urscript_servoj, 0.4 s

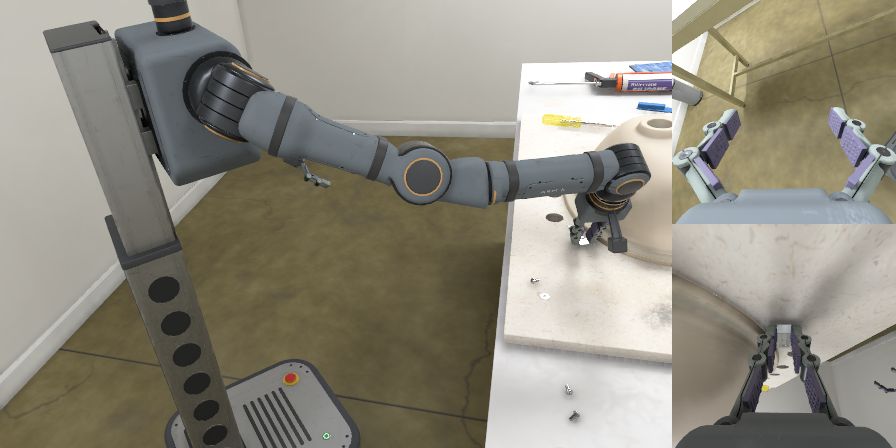R joints 53 30 33 47 -87 -86, 638 -416 42, 24 42 -88, -86 50 0, 17. L joints -34 47 114 67 -21 119, 440 268 -20, 72 -40 -57, -67 -63 -39, 106. Torso joints 688. Camera -148 -1025 694, 34 77 -53, 88 -47 -11
servoj([0.9179, 0.5261, 0.5682, 0.8126, -1.5119, -1.4989]) # right
rq_move(214) # right
servoj([-0.5926, 0.8204, 1.9826, 1.1676, -0.3629, 2.0685]) # left
rq_move(0) # left
set_torso([0.688])

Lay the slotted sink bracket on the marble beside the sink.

servoj([0.9275, 0.5236, 0.5520, 0.8076, -1.5082, -1.5043]) # right
rq_move(178) # right
servoj([-0.5920, 0.8197, 1.9822, 1.1673, -0.3639, 2.0683]) # left
